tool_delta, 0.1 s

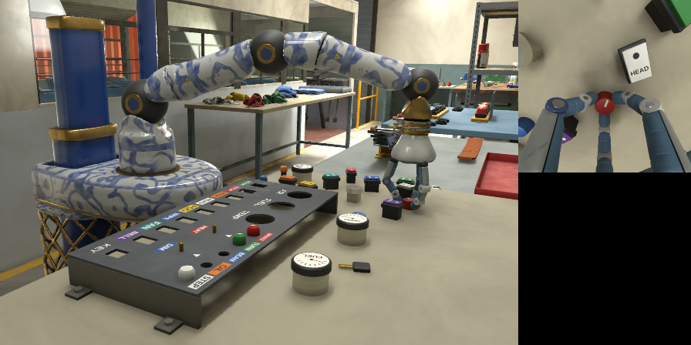R 336 302 967, 0 100 -1, 97 0 -26, 26, tips 0 -20 147, 18 11 147, -19 11 146. Base. Camera 322, 0 24 97, 100 -1 0

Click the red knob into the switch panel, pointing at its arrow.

R496496478500500501484t500509496i488493494m512494495 B500500500
